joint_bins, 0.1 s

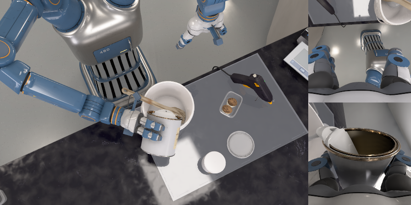R joints 30 54 46 98 -70 -25 25, 650 -2 241, 66 75 -3, 30 -23 93, 101, tips 0 -62 117, 14 62 118, -16 62 118. L joints -7 15 -3 85 -19 82 97, 456 242 321, 0 0 -100, 0 -100 0, 115, tips 0 72 116, 15 -71 117, -15 -71 117. Torso joints 215. Camera 801 -82 1098, -26 12 -96, 43 90 0

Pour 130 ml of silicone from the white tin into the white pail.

127 127 127 129 129 128 125 193 128 128 128 128 128 128 128 128 128 128 128 128 128 128 128 128 255 128 128 128 128 128 128 128 128 128 128
